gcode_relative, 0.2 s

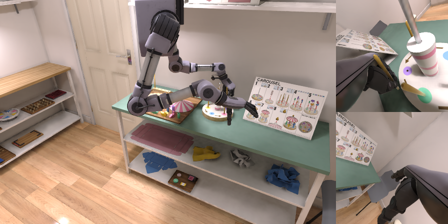R 380 -302 307, 36 -12 -92, 93 13 35, 96, tips 15 -12 123, 26 105 124, 5 106 125, -16 106 122, -40 102 103. L 451 299 99, 0 7 -100, -73 68 5, 0, tips 15 -37 124, 21 -51 126, 5 -53 125, -12 -43 56, -28 -40 51. Base. Camera 90 -1182 885, -4 85 -52, 100 3 -4

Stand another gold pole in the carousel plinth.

T2 G91 G1 X1.0 Y-26.7 Z1.7 A-8.2 B4.6 C5.0 S0.0
